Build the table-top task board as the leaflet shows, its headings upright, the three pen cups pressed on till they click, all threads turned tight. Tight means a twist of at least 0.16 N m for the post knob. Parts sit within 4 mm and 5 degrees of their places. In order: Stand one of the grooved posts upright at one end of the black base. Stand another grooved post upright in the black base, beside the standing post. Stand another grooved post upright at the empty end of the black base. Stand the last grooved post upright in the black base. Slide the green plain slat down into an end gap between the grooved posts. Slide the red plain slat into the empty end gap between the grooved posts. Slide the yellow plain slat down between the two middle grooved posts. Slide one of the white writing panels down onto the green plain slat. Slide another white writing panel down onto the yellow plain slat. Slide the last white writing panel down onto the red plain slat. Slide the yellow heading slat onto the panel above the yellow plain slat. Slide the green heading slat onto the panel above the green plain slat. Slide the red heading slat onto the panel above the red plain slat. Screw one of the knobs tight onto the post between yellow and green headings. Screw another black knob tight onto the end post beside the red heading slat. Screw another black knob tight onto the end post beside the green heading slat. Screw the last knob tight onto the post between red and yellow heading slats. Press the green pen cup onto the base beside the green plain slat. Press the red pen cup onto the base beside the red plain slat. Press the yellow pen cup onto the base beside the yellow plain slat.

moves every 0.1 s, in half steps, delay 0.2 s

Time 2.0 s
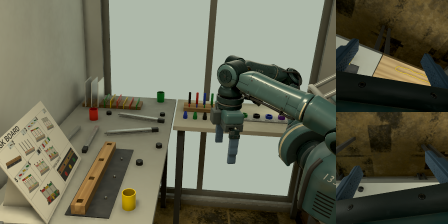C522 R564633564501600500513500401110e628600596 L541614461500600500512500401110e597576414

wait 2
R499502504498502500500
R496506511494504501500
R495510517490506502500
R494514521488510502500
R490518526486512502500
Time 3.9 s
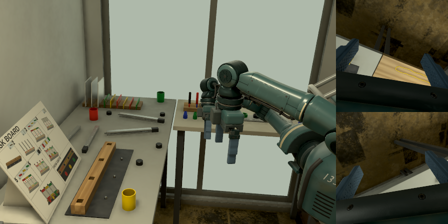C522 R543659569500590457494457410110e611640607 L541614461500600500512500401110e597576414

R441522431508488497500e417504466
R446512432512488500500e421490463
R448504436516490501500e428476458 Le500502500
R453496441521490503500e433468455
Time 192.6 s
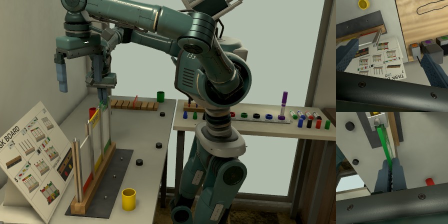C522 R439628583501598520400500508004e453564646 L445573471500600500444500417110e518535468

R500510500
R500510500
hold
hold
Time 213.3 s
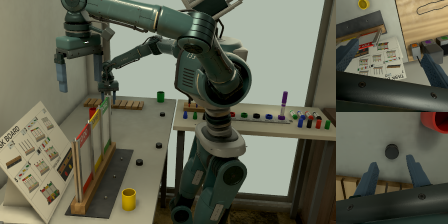C522 R423677712501600500405501469049e490589702 L445573471500600500444500417110e518535468

R500500498
hold
R500498498
hold
R500500500
hold
R500512500
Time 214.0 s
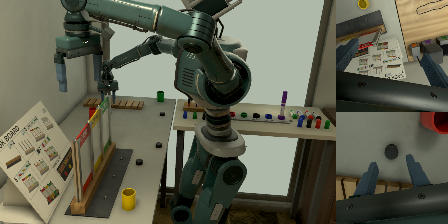C522 R423677711501600500405501469049e490588702 L445573471500600500444500417110e518535468

R500534500
R498546502500500500497
R498548502
R500544500500500500494
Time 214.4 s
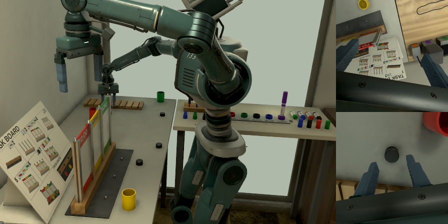C522 R423682711501600500405501469049e488590701 L445573470500600500444500417110e518535468

R502538500
R500526500
R500512500
hold
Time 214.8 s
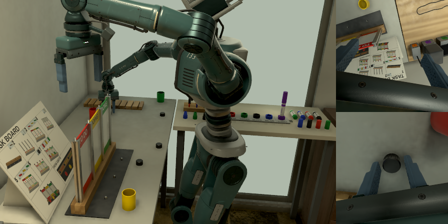C522 R423691711501600500405501469042e485595698 L445573471500600500444500417110e518535468

hold
R500498500500500500460
R498500500500500500460
R498500500500500500463
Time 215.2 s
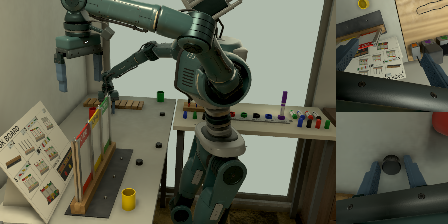C522 R423692711501600500405501469041e484596697 L445573471500600500444500417110e518535468

R500500500
hold
hold
hold
hold
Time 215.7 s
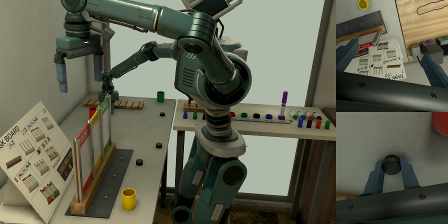C522 R423692711501600500405501469028e484596697 L445573471500600500444500417110e518535468

R499472496
R498444486
R497424458500498500500
R496416430500494500500
R497420411500482500500
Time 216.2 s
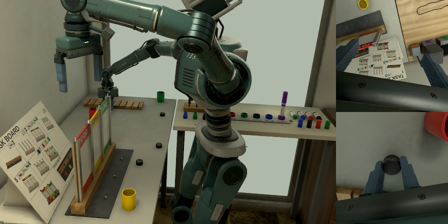C522 R423684709501600500405501469028e487592699 L445573471500600500444500417110e518535468

R497428401500470498500e505472505
R496434397500456498500
R497436391498444500500
R499440391498438500500
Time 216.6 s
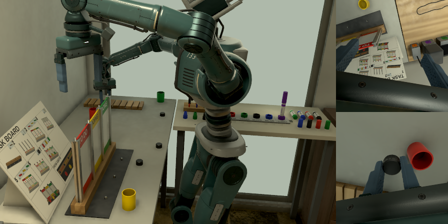C522 R421666689500600501412501453028e491585703 L445573471500600500444500417110e518535468

R500444392500438498500
R501444390500438498500
R503446388500438500500e463482472
R505448389500438500500e455478465
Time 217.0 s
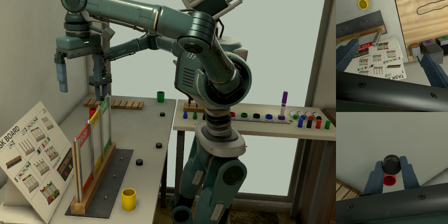C522 R421653665500600500442501418028e487582700 L445573471500600500444500417110e518535468

R507448389500438498500e452476460
R509448389500440498500
R511450386500440500500
R513452386498438500500
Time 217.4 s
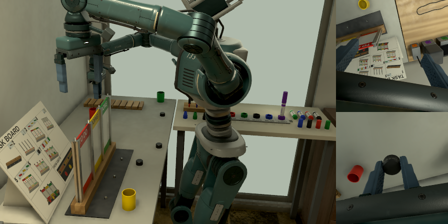C522 R422641640501600501487501401028e477578693 L445573470500600500444500417110e518535468

R515452386498438500500
R517454387500438500500
R519458387500438500500
R521460387500440500500e459476416
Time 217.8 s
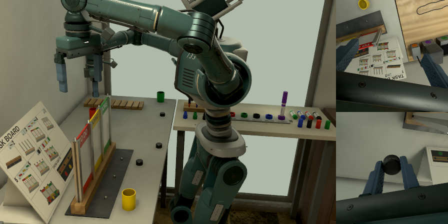C522 R425630615500600501534501406028e466573681 L445573471500600500444500417110e518535468

R525460386500442500500e464474411
R529464385498448500500e470478408
R531470385498458500500e478478408
R534480393500476500500
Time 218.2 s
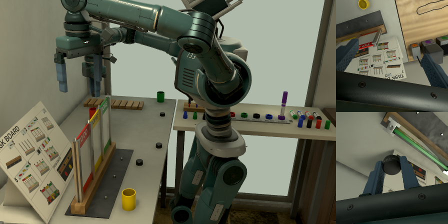C522 R430621589500600501572501431028e457568662 L445573471500600500444500417110e518535468

R535492407500490500500
R524508437498496500500
R513520469
R504516489
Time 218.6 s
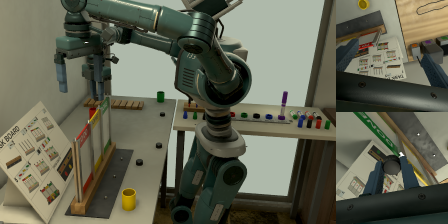C522 R437618567500600501583501444028e452565642 L445573470500600500444500417110e518535468

R502506498
hold
hold
hold
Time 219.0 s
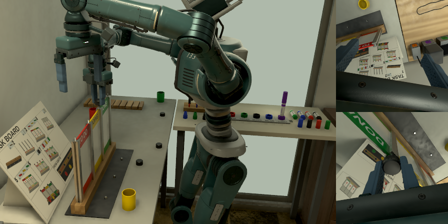C522 R438621565500600500583500444028e452566639 L445573471500600500444500417110e518535468

R498504500
R498510500
R500512502502500500500
R500512502
R500512500
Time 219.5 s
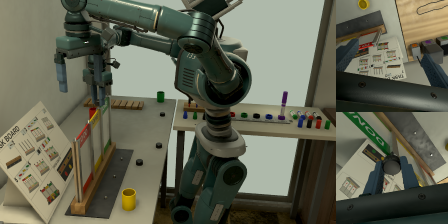C522 R438622565500600500583500444028e452567639 L445573471500600500444500417110e518535468

R500512500
hold
R500500500
hold
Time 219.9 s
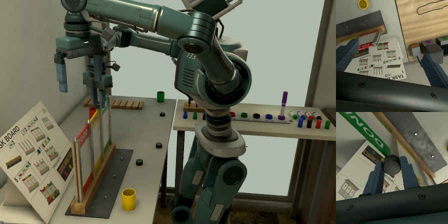C522 R438624565500600501583500444028e451568639 L445573470500600500444500417110e518535468

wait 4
R500500502500548500500
R500500502500594500500
R500500500500610500500
R500500500500612500500
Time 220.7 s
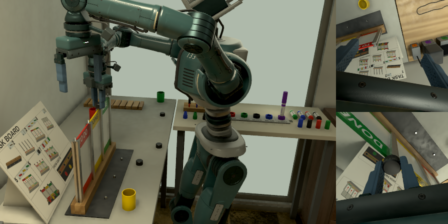C522 R438624565500600501574501432028e452568639 L445573470500600500444500417110e518535468

R500500500500610500500e504482499
R500500500500610500500
R500500500500612502500
R500500500500612502500
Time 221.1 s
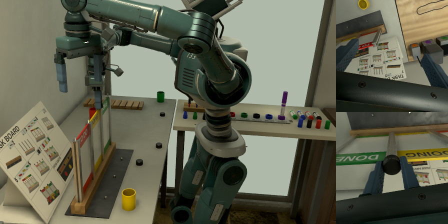C522 R438624565500600501499501400028e452565639 L445573471500600500444500417110e518535468

R498500500500610502500
R498500500500610502500
R500500500500612502500
R500500498500612502500e506478497
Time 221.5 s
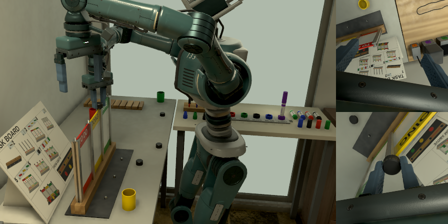C522 R438624565500600501424501435028e453563638 L445573471500600500444500417110e518535468

R498500500500612502500
R498500500500612502500
R498500500500610502500
R500500500501610504500
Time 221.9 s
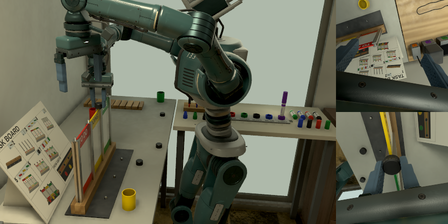C522 R438624565500600501401500514028e453559638 L445573471500600500444500417110e518535468

R500500500501612504500e509476492
R498500500500612502500
R498500500500612502500
R500500500500612502500
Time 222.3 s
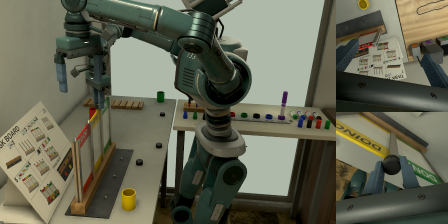C522 R438624565500600501445499584028e455555637 L445573470500600500444500417110e518535468

R500500500500612502500e510474488
R500500500500610502500
R500500500500610500500
R500500500500612500500
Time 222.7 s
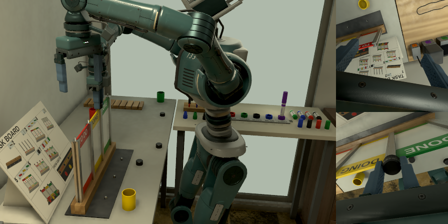C522 R438624565500600501527499596028e457551636 L445573471500600500444500417110e518535468

R500500498500612500500
R500500498500602500500e516472485
R500500500500564500500
hold
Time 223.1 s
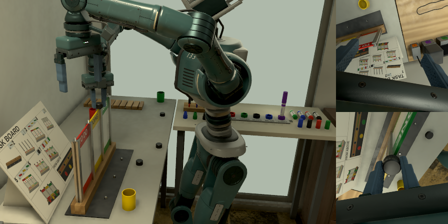C522 R438624565500600501590500543028e459546633 L445573471500600500444500417110e518535468

hold
R500500500500500500500
hold
R500500498500492500510
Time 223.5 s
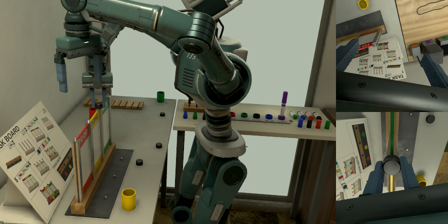C522 R438624565500600501599500516028e460543632 L445573471500600500444500417110e518535468

R500500500500452500508
R500500500500410500500
R500500502500392498500
R498500500500388500500
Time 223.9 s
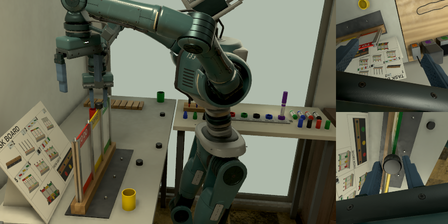C522 R438624565500600501591500541036e460544632 L445573470500600500444500417110e518535468

R498500500500386500500
R500500500500386500500
R500500500500388500500
R500502502500388500500e493516505
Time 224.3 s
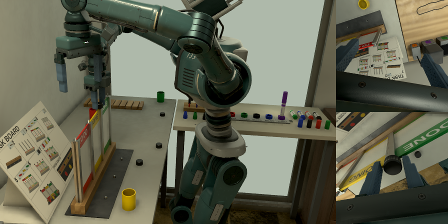C522 R438624565500600501529499596036e457550635 L445573471500600500444500417110e518535468

R500502500500386500500
R500500500500386500500
R500500500500388500500
R500500500500388500500
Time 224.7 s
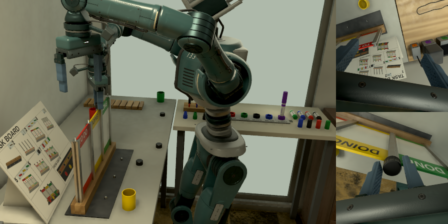C522 R438624565500600501446499584036e455555637 L445573471500600500444500417110e518535468

R500500500500386500500
R500500500500388500500e496512503
R500500500502386500500
R500500500502386500500
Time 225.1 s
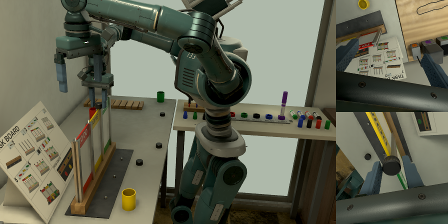C522 R438624565500600500401500514036e453559638 L445573471500600500444500417110e518535468

R500500500500388498500
R500500502500388498500
R500500500500388500500e498510502
R500502500500388500500
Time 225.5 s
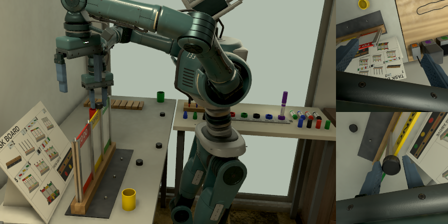C522 R438624565500600501425501434036e453563638 L445573470500600500444500417110e518535468

R500500500500386500500
R500500500500388500500
R500500500500388500500
R500500500500386500500e498506500
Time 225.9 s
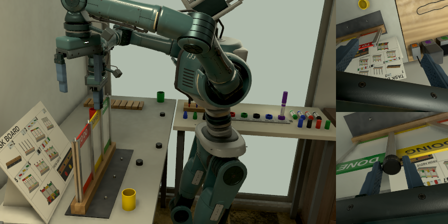C522 R438624565500600501502501400036e452566639 L445573470500600500444500417110e518535468

R500500500500386500500
R500500500502404500489
R500502500502484500500
R500500500500570500500
